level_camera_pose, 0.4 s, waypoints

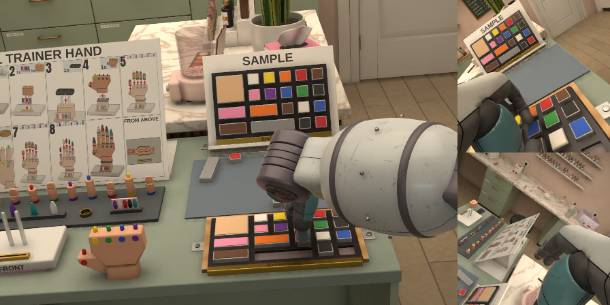R 41 161 1406, 0 100 0, -100 0 -2, 119, tips 21 -14 152, 30 130 154, 6 130 155. L 62 647 969, 0 99 14, 4 14 -99, 14, tips 24 -34 133, 26 -82 136, 9 -54 88. Camera 628, -4 45 89, 100 10 0
R510540602500600500400500498119t500500500i500500500m500500500 L515662492500599514504514401014t500500500i500500500m500500500

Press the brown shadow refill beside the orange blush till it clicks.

L515665492500599514504514401013m500500503
